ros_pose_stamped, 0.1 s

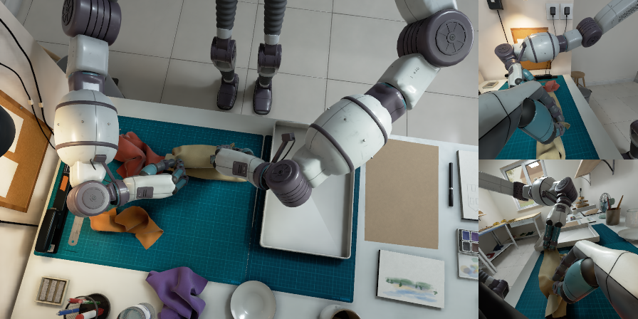R 675 -134 81, -70 15 -70, 19 98 2, 0, tips 22 51 151, 30 69 154, 6 68 153. L 623 22 103, -48 -14 -86, -13 99 -9, 1, tips 22 -48 152, 30 -68 154, 6 -70 154. Base. Camera 924 79 1038, -29 -3 -96, -14 99 1
right_pose: {position: {x: 0.6755, y: -0.1344, z: 0.0805}, orientation: {x: -0.083, y: -0.919, z: -0.045, w: 0.383}}
right_gripper: {position: 0.0000}
right_thumb: {thumb_x: 0.0221, thumb_y: 0.0510, thumb_z: 0.1513}
right_index: {index_x: 0.0301, index_y: 0.0691, index_z: 0.1537}
right_middle: {middle_x: 0.0056, middle_y: 0.0684, middle_z: 0.1529}
left_pose: {position: {x: 0.6230, y: 0.0223, z: 0.1032}, orientation: {x: 0.054, y: -0.964, z: 0.059, w: 0.255}}
left_gripper: {position: 0.0006}
left_thumb: {thumb_x: 0.0221, thumb_y: -0.0482, thumb_z: 0.1524}
left_index: {index_x: 0.0298, index_y: -0.0685, index_z: 0.1542}
left_middle: {middle_x: 0.0062, middle_y: -0.0699, middle_z: 0.1541}
base: {forward: 0.0000, left: 0.0000, turn_left: 0.000}

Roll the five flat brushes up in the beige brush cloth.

right_pose: {position: {x: 0.6766, y: -0.1348, z: 0.0806}, orientation: {x: -0.083, y: -0.919, z: -0.045, w: 0.383}}
right_gripper: {position: 0.0004}
right_thumb: {thumb_x: 0.0228, thumb_y: 0.0556, thumb_z: 0.1491}
right_index: {index_x: 0.0295, index_y: 0.0637, index_z: 0.1517}
right_middle: {middle_x: 0.0057, middle_y: 0.0675, middle_z: 0.1525}
left_pose: {position: {x: 0.6368, y: 0.0285, z: 0.1096}, orientation: {x: 0.054, y: -0.954, z: 0.057, w: 0.290}}
left_gripper: {position: 0.0004}
left_thumb: {thumb_x: 0.0230, thumb_y: -0.0570, thumb_z: 0.1493}
left_index: {index_x: 0.0295, index_y: -0.0627, index_z: 0.1521}
left_middle: {middle_x: 0.0063, middle_y: -0.0664, middle_z: 0.1530}
base: {forward: 0.0001, left: 0.0002, turn_left: 0.000}
